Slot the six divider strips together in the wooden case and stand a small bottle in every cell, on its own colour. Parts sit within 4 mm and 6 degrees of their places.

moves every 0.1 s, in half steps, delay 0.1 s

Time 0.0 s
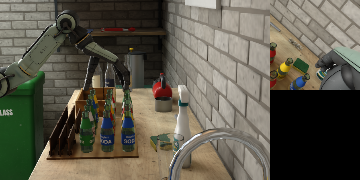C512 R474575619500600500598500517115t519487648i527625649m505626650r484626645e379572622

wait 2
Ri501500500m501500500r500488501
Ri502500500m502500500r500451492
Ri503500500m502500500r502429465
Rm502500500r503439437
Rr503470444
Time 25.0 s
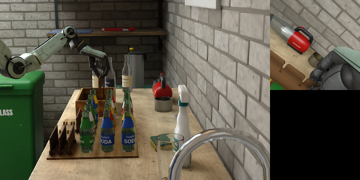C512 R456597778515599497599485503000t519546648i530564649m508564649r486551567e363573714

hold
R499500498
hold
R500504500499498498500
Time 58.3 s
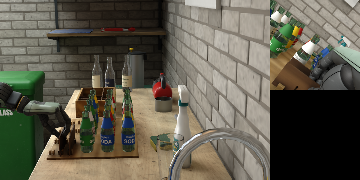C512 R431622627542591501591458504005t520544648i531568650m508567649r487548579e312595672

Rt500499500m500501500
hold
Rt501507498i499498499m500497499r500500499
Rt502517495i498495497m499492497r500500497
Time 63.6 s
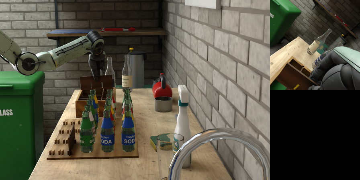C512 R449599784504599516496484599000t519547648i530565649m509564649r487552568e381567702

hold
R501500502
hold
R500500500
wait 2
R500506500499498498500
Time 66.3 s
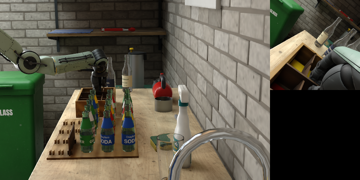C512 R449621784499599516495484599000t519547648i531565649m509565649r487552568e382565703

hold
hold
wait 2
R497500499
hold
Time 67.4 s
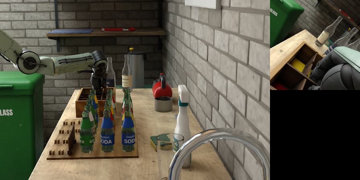C512 R449622784499599516495484599000t519547648i531565649m509565649r487552568e382566703

R500496500
R500496500t500500499i500501499m500501499
R500492500i500501500m500501500
R500474500t500497500i500503500m500503500
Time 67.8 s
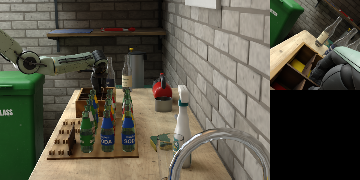C512 R449622784499599516495484599002t520544648i531566649m509566649r487552568e382566703

R498458497500502500500i500503500
R492456476502506499500r500500501
R486460455502512499500i500502500m500502500r500498505
R481470439502518499500i500502501m500502501r500497508
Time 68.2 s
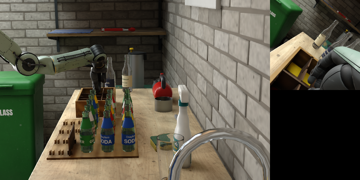C512 R449614782500599516497484599008t519542648i531569649m509569649r487552568e380568701

R478484427503520498500r500497508
R476494416503522498500t500499501m499502501r500499506
R474496405502526496500r500499504
R470496399502528496500
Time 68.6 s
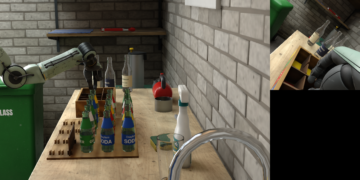C512 R445609769504598518509482598010t520542648i531571650m509571650r487549576e368580690

R470494396503530498500r500500502
R475494395503530498500
R481494394503530498500
R485494394503530498500
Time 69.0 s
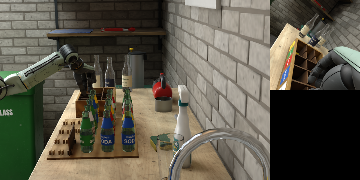C512 R439608747511597520530478593012t519541649i531571650m508572650r487548579e351590677

R490494393502530496500
R494494393502530496500
R499494392502528496500
R500496391502528496500
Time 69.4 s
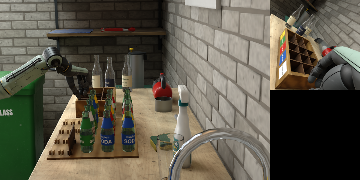C512 R436606721519596520552473581012t519541649i531571650m508572650r487549580e336594669

R503496392503530498500
R503494392503530498500
R503494392502530496500
R501494393502530496500
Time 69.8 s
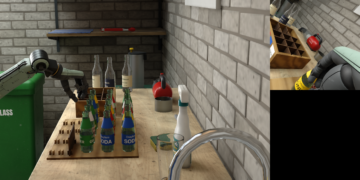C512 R437604697526595518567469567012t519541649i531571650m508572650r487549580e327595666

R501494393501530497500
R504492394501530497500
R504494394502530496500
R503496392502530496500
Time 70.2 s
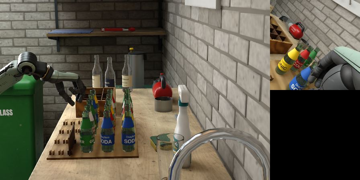C512 R437602673532594514580465550012t519541649i531571650m508572650r487549580e322596666

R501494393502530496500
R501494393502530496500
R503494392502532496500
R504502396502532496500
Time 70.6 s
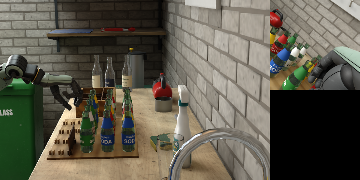C512 R438601650538592510587461530012t519541649i531571650m508572650r487549580e321596665

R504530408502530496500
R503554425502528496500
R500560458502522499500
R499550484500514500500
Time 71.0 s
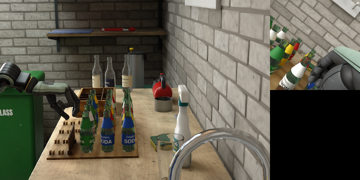C512 R438606629542591504590458509012t519541649i531571650m508572650r487549580e321596665

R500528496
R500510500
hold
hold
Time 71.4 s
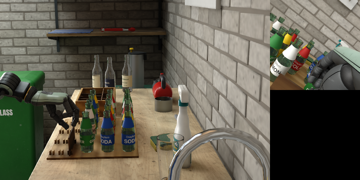C512 R438613627542591502591458503012t519541649i531571650m508572650r487549580e318596667

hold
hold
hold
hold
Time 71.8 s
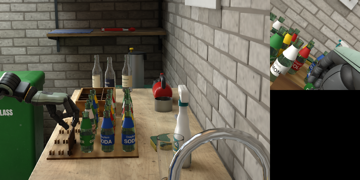C512 R438613627542591502591458503012t519541649i531571650m508572650r487549580e318596667

hold
R502518499
R502536499499500498500
R503542501
R503536501
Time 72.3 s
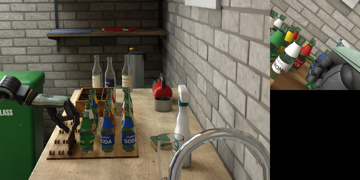C512 R439617627542591501591458503012t519541649i531571650m508572650r487549580e318596668

R500520500
R500506500
hold
hold
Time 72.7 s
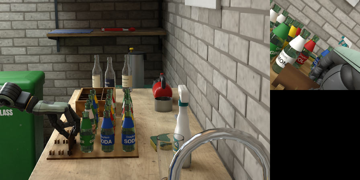C512 R439622627543590501590457503012t519541649i531571650m508572650r487549580e317596668

Rt500503500i500498500m500498500
Rt500506500i500494500m500495500
Rt500506500m500495500
Rt500506500i500494500m500494500
Rt500501499i500498499m500494499
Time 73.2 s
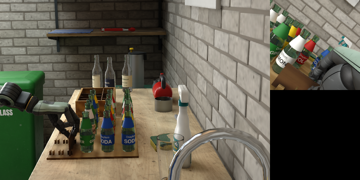C512 R439622627543590501590457503003t519545649i531567651m508568650r487549580e317596668

Rt500506498i499496499m500498499
Rt501516495i498493497m500495497r500500497
Rt503524491i498490496m499493495r500500496
Rt503525490i498488495m499490494
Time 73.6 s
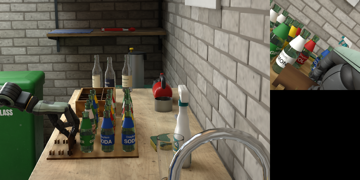C512 R439622627543590501590457503001t519545649i531566650m508566650r487549579e317596668

R500498500500498500500r500500497
R500492500500498504500i497487495m499489495r500500497
R499486498501500509500r500500497
R497480499500500514500r500500497
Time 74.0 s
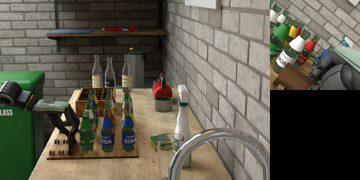C512 R439621627541591502591459504000t520547649i532565650m508566649r487549575e318596668

R497476499497500518500m500490495r500501497
R496466500499500522500
R496452500500498523500r500501497
R494428499499498522500
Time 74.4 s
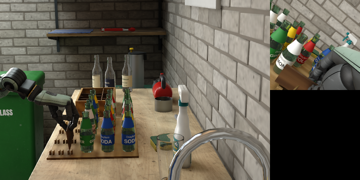C512 R438616627529596501596471504000t519547649i531564650m508565649r487550571e323596664

R494410506498494515500t503524491i497489496r500501497
R492422536500486507500
R486448568499480503500
R482474592500476500500
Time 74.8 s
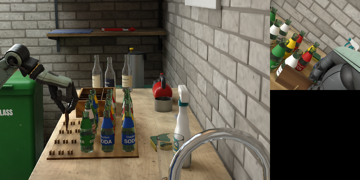C512 R435598632518598502598482511000t519547649i531564650m509565649r487551568e333594658

R481492602500474500500
R480500604500472500500
R480502604502472499500
R482502603502474499500
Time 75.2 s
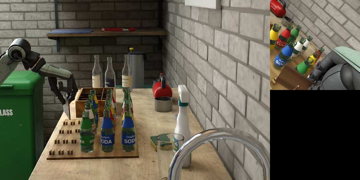C512 R431596655517598504594483530000t519547649i531564650m509565649r487551568e330595662

R480500604502474499500
R481500606502472499500
R481500606500472500500
R482500603500474500500
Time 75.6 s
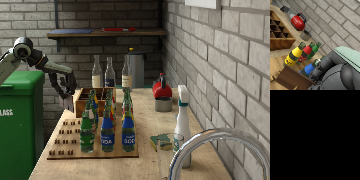C512 R427596678517598506586482548000t519547649i531564650m509565649r487551568e325596665

R482500603502474499500
R481500606502474499500
R481500606502474499500
R483500605502472499500
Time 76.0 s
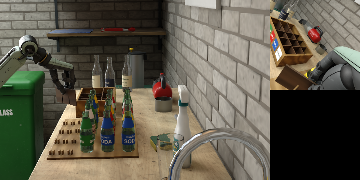C512 R423596701515598508575483564000t519547649i531564650m509565649r487551568e325596667

R488500605503472501500
R496500606501472502500
R503500607500472500500
R515500606502472499500
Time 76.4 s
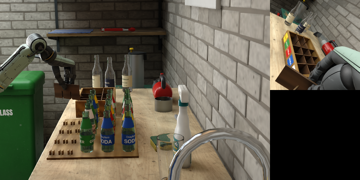C512 R420596724513599511560484578000t519547649i531564650m509565649r487551568e331595670

R523500604502472499500
R530500601502472499500
R539498600502474499500
R544498600502474499500
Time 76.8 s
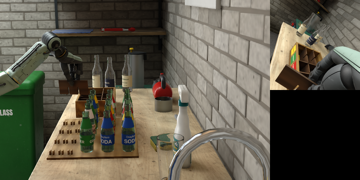C512 R425596744511599512544484588000t519547649i531564650m509565649r487551568e344592678

R544500600502474499500
R545500599502474499500
R544498597503474498500
R543498596503474498500
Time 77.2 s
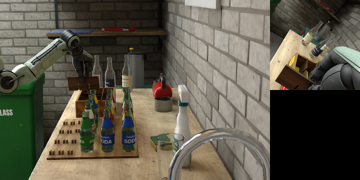C512 R435596769508599514524485596000t519547649i531564650m509565649r487551568e360584690

R544498593502476499500
R539498584502478499500
R535500575502480499500
R532502567501482497500t504524490i497489495m499491496r500501500
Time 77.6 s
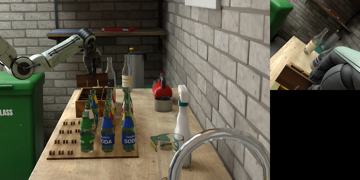C512 R444596788505599515506485599000t519547649i531564650m509565649r487551568e374572703

R523512552501486497500
R515518531502490499500
R508512514
hold
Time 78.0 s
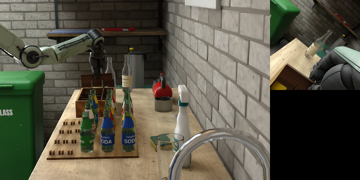C512 R448599798504599515496485599000t520547649i531564650m509565649r487552568e382561711

hold
R499500498502500499500
R500502500
R501504502500502496500
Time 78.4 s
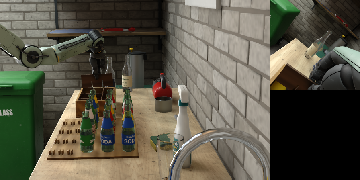C512 R448599798504599516496484599000t520547649i531564650m509565649r487552568e383561711

R500506500499504494500
R496506500500504496500
R497506502500502496500
R498510501
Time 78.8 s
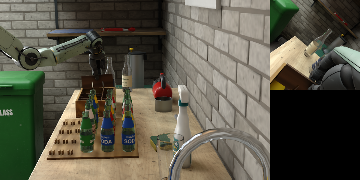C512 R448600798508599515498485599000t520547649i531564650m509565649r487552568e381562710

R500514500
R499512498
R497508499
R493502500
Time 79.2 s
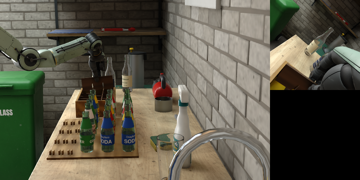C512 R448603798509598515498485599000t520547649i531564650m509565649r487552568e380563710

R493502500
R500506500499500503500
R504510500500500507500
R507512500500500507500
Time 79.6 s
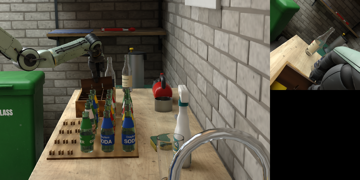C512 R447604799507599515498485599000t520547649i531564650m509565649r487552568e380564710

R507516500500500507500
R506520501
R504528500500502504500
R502538499
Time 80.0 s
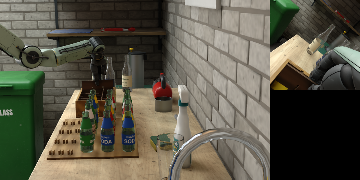C512 R449609799503599515499485599000t520548649i531564650m509565649r487552568e382561711

R502544499500500500500
R500546500
R500542500
R500530500
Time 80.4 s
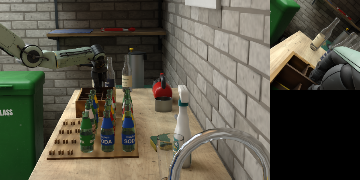C512 R449618799502599515499486599000t520548649i531564650m509565649r487552568e383560711

R500516500
hold
hold
Rt503521492i498490496m499492496
Rt501510497i499496498m499496498
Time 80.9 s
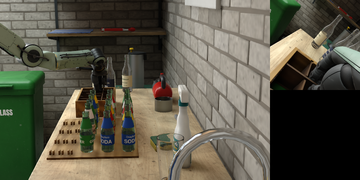C512 R449622799502599515499485599000t520547649i531565650m509565649r487552568e383560711

R500498500t500499500i500501500m500500501
R500496500m500501500
R500494500
R500492500t500500499i500501500m500501499
R499478498t500499500i500502500m500502500
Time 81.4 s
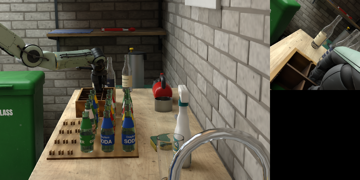C512 R449621799502599515499485599002t519545649i531566650m509567650r487552568e383560711

R500460496t500495500i500506500m500506500r500499502
R500452481500508500500t500491500i500509500m500508500r500498506
R499452465500516500500t500489500i500511500m500510500r500497508
R499462446500522500500t500489500i500511500m500511500r500498508
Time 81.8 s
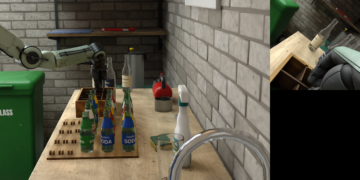C512 R449613797503599515502485599011t519541649i531571650m509572650r487551570e381562709

R501474431501526502500t500489500i500511500m500511500r500499506
R501484422501530502500r500500504
R502484416500534500500
R501482415500536500500
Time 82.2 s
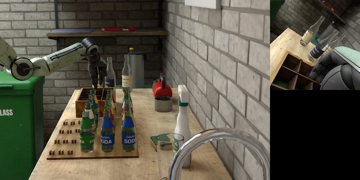C512 R449607783506599515521484596037t519528649i531585650m509585650r487548578e373574700

R503480414500536500500
R501482412500536500500
R501482412501536502500
R503482414501536502500
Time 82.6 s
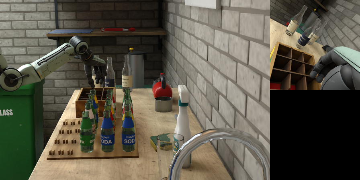C512 R450602763510599514546483587040t519527649i531586650m509586650r487549579e364583690

R503482414500536500500
R501482412500536500500
R501482412500536500500
R503482414500536500500
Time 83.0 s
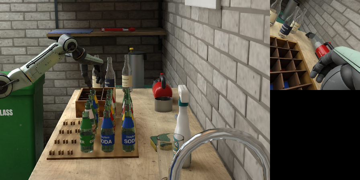C512 R450597744513598513568481571040t519527649i531586650m509586650r487549579e356588682

R503482414498536501500
R503480414498536501500
R503482414500536500500
R503488425500532500500
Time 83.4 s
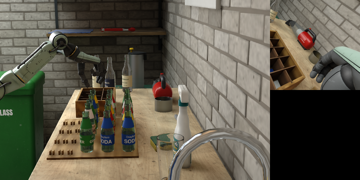C512 R451593725516598509585481549040t519527649i531586650m509586650r487549579e351590677

R502500447498524501500
R503508470498514501500
R501506487
R501502497499502498500
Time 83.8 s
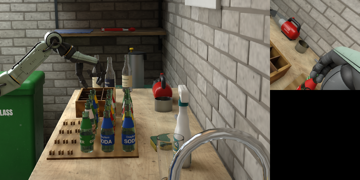C512 R451592712518598507593481533040t519527649i531586650m509586650r487549579e347592674

hold
hold
R498512501498500501500t500505500i500497500m500497500
R499526503t500507500i500495500m500495500
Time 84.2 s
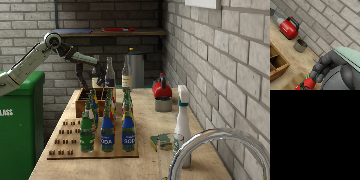C512 R451592712519598506593480532040t519527649i531586650m509586650r487549579e347592674

R499534503
R500534500t500505500i500495500m500495500
R500530500t500504500i500495500m500495500
R500526500t500504500i500495500m500495500
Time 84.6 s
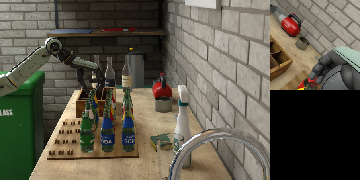C512 R451599712518598506593481532028t519533649i531581650m509581650r487549579e344593674

R500516500t500504500i500495500m500495500
R500504500t500505500i500495500m500495500
Rt500499500i500495500m500498500
Rt500504499i500498499
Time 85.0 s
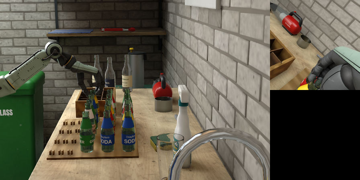C512 R451603712518598506593481532019t519537649i531575650m509576650r487549579e342593673

Rt501512496i499496498m499495497r500500498
Rt502520494i498493497m499492496r500500496
Rt502515495i499494498m499493497
Rt501514496r500500497
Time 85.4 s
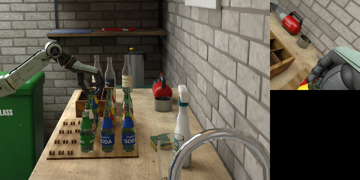C512 R451603712518598506593481532017t520538648i531574650m508575649r487549577e342593673

R500494500r500500497
R500472500r500500497
R500444500r500501497
R499418503t501515496i498492498r500501497
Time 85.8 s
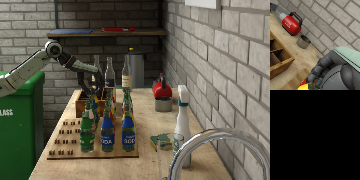C512 R451600712518598506593481532016t520539648i531574650m508575649r487549573e343593673

R496404509t501517495m500492497r500501497
R490414537498500501500t502519494i498490497m500491497r500501497
R484438569r500501497
R481468594497502499500r500501498
